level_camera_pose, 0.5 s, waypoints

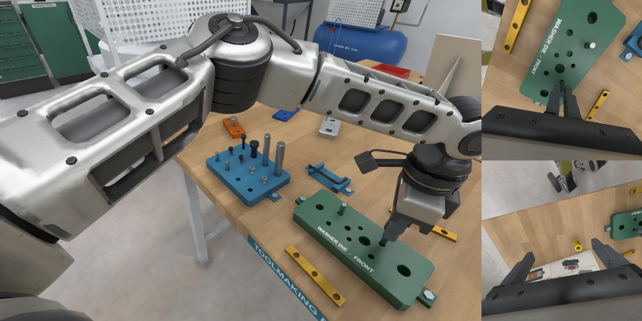R 379 211 -21, 1 100 0, -62 0 79, 110. L 266 356 243, 0 100 0, 54 0 84, 9. Base. Head 29 39. Camera 427, 0 63 78, 100 0 0
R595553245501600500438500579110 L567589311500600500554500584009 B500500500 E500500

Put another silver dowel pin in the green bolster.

L566591311500600500554500584000
